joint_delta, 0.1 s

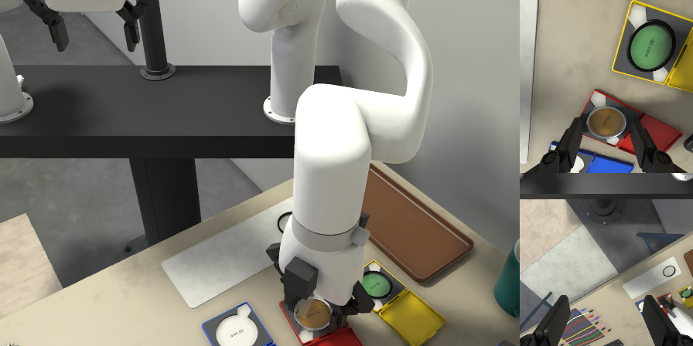R joints 42 2 6 94 0 83 -132, 390 33 286, 0 0 -100, 0 100 0, 89. L joints -33 37 40 97 -28 56 160, 646 333 34, 0 0 -100, 60 80 0, 63. Camera 1047 259 626, -74 0 -67, 0 100 0

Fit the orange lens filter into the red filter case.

R500499500500500500500500 L488466513501525528485508
